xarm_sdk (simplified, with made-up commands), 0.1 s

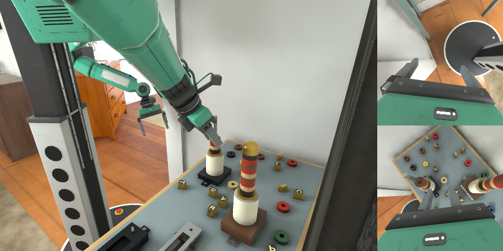R 452 -179 963, 46 26 -85, 51 -86 1, 40. L 166 264 777, 29 -28 -92, -88 -46 -14, 110. Base. Camera 451 -747 1254, -11 91 -40, 99 10 -3
right.set_servo_cartesian([451.7, -179.0, 962.7, 179.3, -32.3, 30.8])
right.set_gripper_position(307)
left.set_servo_cartesian([165.7, 263.7, 777.1, -171.5, -22.3, -65.6])
left.set_gripper_position(850)
base.move(0.0, 0.0, 0.0)

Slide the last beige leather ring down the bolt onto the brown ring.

right.set_servo_cartesian([481.3, -187.0, 948.7, 179.2, -33.3, 36.0])
left.set_servo_cartesian([165.7, 263.6, 777.2, -171.5, -22.3, -65.6])
base.move(-0.1, 0.0, 0.0)
